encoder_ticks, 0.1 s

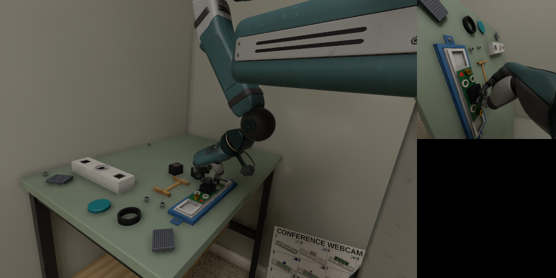R joints -14 78 140 -82 -40, 348 62 860, 32 -32 -89, 71 70 1, 11, tips 14 28 125, 15 64 126, 6 43 73. Torso joints 837. Base. Camera -107 387 1133, 79 -55 -26, -55 -83 8
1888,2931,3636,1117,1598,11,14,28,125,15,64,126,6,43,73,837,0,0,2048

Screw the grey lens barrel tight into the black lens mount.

1889,2934,3634,1111,1591,7,15,32,125,15,62,125,5,43,73,838,0,0,2048
